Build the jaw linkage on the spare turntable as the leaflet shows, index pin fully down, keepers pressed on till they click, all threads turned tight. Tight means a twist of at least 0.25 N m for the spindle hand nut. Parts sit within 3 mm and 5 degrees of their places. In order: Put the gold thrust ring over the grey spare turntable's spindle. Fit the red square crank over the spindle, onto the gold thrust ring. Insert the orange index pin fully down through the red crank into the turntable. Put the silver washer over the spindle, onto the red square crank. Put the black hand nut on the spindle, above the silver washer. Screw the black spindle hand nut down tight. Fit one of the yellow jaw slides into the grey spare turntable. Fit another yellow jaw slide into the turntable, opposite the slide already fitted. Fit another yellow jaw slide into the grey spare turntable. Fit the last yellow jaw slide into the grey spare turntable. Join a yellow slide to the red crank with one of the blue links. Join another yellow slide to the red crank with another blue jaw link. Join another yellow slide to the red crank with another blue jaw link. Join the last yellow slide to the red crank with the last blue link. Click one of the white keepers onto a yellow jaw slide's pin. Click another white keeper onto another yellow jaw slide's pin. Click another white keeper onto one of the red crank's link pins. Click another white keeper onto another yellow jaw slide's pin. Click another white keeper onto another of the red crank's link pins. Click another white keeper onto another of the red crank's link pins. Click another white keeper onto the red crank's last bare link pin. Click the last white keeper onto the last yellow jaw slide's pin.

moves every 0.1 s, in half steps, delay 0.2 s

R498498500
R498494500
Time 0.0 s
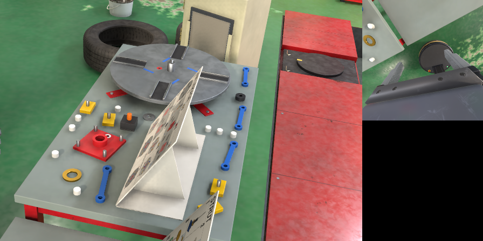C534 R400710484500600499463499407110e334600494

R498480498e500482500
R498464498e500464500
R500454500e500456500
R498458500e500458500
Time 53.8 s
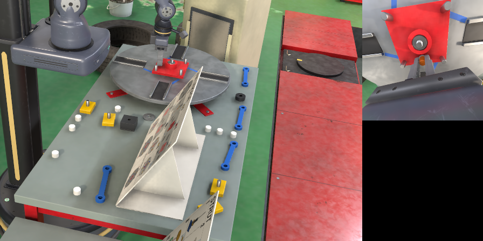C534 R502740695498600500498500400015e476602689

hold
hold
R499498498
hold
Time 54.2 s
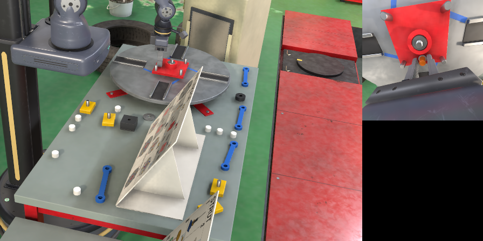C534 R502740694498600499498499400025e476603689

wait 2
R499498498
R499488498
R499478498500500500533
R496466495
R494460487500502500500
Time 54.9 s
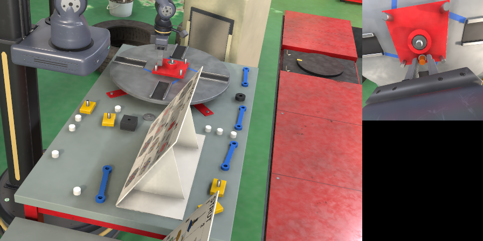C534 R502738694498600499498499400026e474601688

R485466460500514500500
R478476433500530500500
R473486408502548499500
R472494396500560497500
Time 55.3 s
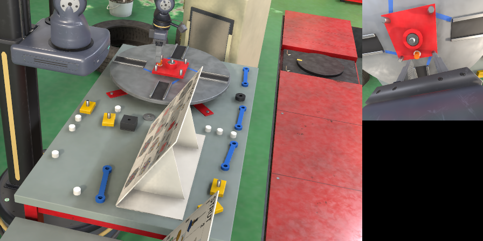C534 R499731686498600500487499401058e467595682

R473500392499568498500
R478506391500572500500
R488514391500572500500
R495520390497568500500
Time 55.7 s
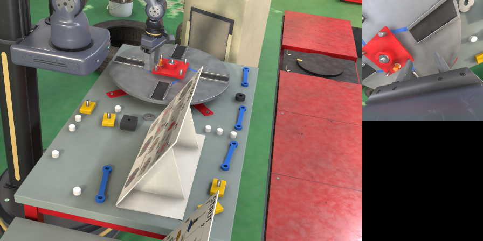C534 R494731664500600501442501419058e465594668

R505524387497556500500
R514524388497540500500
R514522395497522500500
R512520410
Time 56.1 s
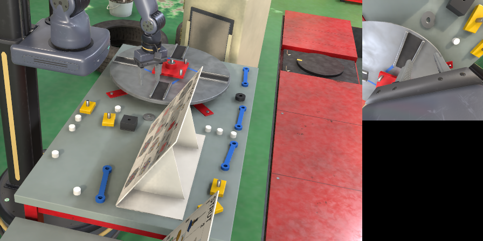C534 R495736640500600501414501449058e467599653

R508518431
R505518452
R501516470
R500512484
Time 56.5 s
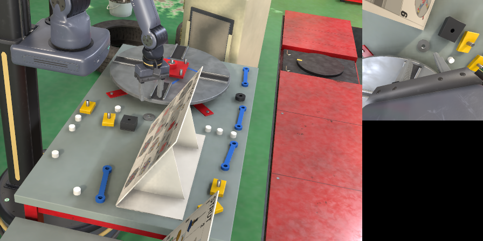C534 R497740625500600500412500452058e469604643

hold
R499500498
hold
hold
